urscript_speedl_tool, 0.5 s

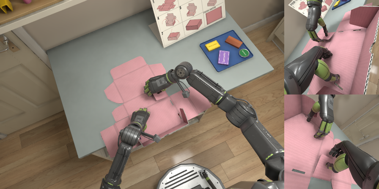R -27 983 407, -21 97 8, -93 -18 -31, 30, tips 15 24 124, 21 68 125, 4 69 125, -12 70 122, -28 72 109. L -77 1001 255, 1 100 1, -25 1 -97, 74, tips 15 -2 124, 21 -91 126, 4 -91 124, -12 -93 122, -28 -95 107. Base. Camera 1867, -8 92 38, 100 9 0

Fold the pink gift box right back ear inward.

speedl(in_tool([-0.014, -0.037, -0.064, -0.21, -0.09, 0.10]), a=5) # right
rq_move(138) # right
set_thumb([0.000, -0.010, -0.001]) # right
set_index([0.000, 0.005, 0.000]) # right
set_middle([0.000, 0.006, 0.000]) # right
set_ring([0.000, 0.008, 0.000]) # right
set_little([0.000, 0.008, 0.001]) # right
speedl(in_tool([0.000, 0.000, 0.000, 0.00, 0.00, 0.00]), a=5) # left
rq_move(54) # left
set_thumb([0.000, 0.000, 0.000]) # left
set_index([0.000, 0.000, 0.000]) # left
set_middle([0.000, 0.000, 0.000]) # left
set_ring([0.000, 0.000, 0.000]) # left
set_little([0.000, 0.000, 0.000]) # left
set_base([0.000, 0.000, 0.000])
